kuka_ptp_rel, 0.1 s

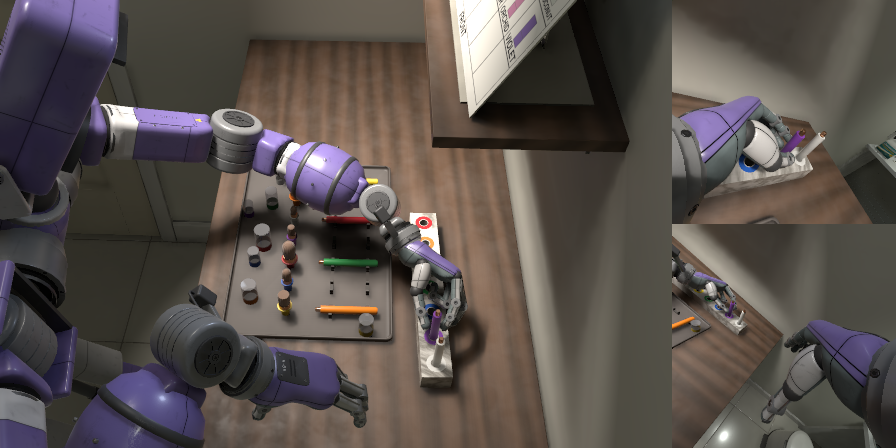R joints 130 83 -70 128 -97 87 -135, 430 -301 262, 0 0 -100, 100 -1 0, 96, tips 15 -12 123, 21 106 124, 4 106 125, -13 107 122. L joints 94 17 -74 56 123 -29 11, 659 -92 72, -20 -87 -45, -98 22 1, 15, tips 14 -30 124, 24 -59 126, 6 -60 124, -10 -43 56. Torso joints 394. Base. Camera 422 -679 1055, 8 64 -77, 99 -14 -1

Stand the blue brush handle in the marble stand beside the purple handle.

L: PTP_REL {A1 -0.02, A2 1.65, A3 0.72, A4 1.32, A5 -0.34, A6 -1.30, A7 -1.68}
L: GRIP(33.9)
L: SET_index({index_x 0.0, index_y -1.5, index_z 0.1})
L: SET_middle({middle_x 0.0, middle_y -1.5, middle_z 0.0})
